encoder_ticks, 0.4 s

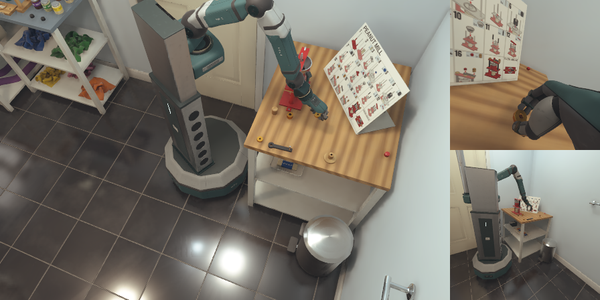R joints 66 51 106 -16 19, 324 -522 836, 21 3 -98, 16 -99 0, 22, tips 15 27 124, 24 64 125, 7 65 125. Torso joints 679. Base. Camera -533 -1038 2125, 28 43 -86, 78 -62 -6
2795,2625,3258,1867,2268,22,15,27,124,24,64,125,7,65,125,679,0,0,2048

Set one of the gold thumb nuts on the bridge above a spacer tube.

2722,2492,3306,1953,2268,8,16,40,121,23,58,123,6,58,123,679,0,0,2048
